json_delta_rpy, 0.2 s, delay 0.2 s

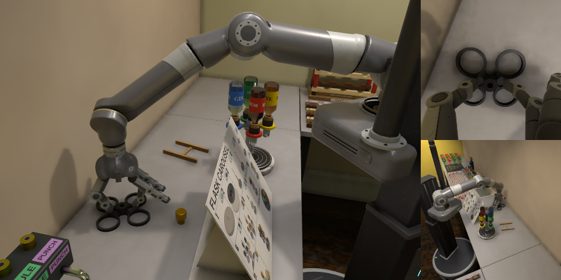R 322 665 31, 0 -2 -100, -12 -99 2, 52, tips 0 -38 176, 30 122 159, 0 37 178, -30 125 157. Base. Camera -481 759 660, 80 -37 -47, -40 -91 3

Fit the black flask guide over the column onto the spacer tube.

{"arm": {"grip": 0.16, "thumb": {"thumb_x": 0.0, "thumb_y": 5.2, "thumb_z": 0.0}, "middle": {"middle_x": 0.0, "middle_y": -5.6, "middle_z": 0.1}}}
